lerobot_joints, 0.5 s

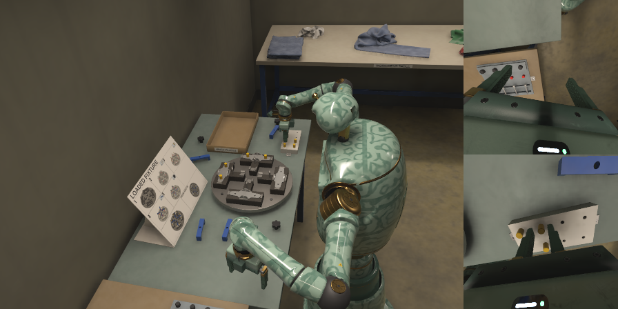R joints 65 92 -76 98 -117 86 -18, 363 -551 875, -2 0 -100, 0 -100 0, 28. L joints 132 94 -107 121 -133 133 -131, 341 451 1045, 0 0 -100, -94 34 0, 110. Torso joints 302. Base. Camera 105 1190 2126, 25 -76 -61, -97 -24 -9
{"right_j1.pos": 65.1, "right_j2.pos": 91.9, "right_j3.pos": -75.5, "right_j4.pos": 98.4, "right_j5.pos": -116.6, "right_j6.pos": 85.5, "right_j7.pos": -17.9, "right_grip.pos": 25, "left_j1.pos": 132.2, "left_j2.pos": 94.5, "left_j3.pos": -107.4, "left_j4.pos": 121.2, "left_j5.pos": -132.5, "left_j6.pos": 132.5, "left_j7.pos": -130.8, "left_grip.pos": 100, "t1.pos": 302.4, "forward.pos": 0.0, "left.pos": 0.0, "turn_left.pos": 0.0}

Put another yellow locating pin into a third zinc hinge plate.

{"right_j1.pos": 64.0, "right_j2.pos": 91.1, "right_j3.pos": -76.4, "right_j4.pos": 97.8, "right_j5.pos": -116.4, "right_j6.pos": 82.9, "right_j7.pos": -16.6, "right_grip.pos": 25, "left_j1.pos": 132.2, "left_j2.pos": 94.5, "left_j3.pos": -107.4, "left_j4.pos": 121.2, "left_j5.pos": -132.5, "left_j6.pos": 132.5, "left_j7.pos": -130.8, "left_grip.pos": 100, "t1.pos": 302.4, "forward.pos": 0.0, "left.pos": 0.0, "turn_left.pos": 0.0}
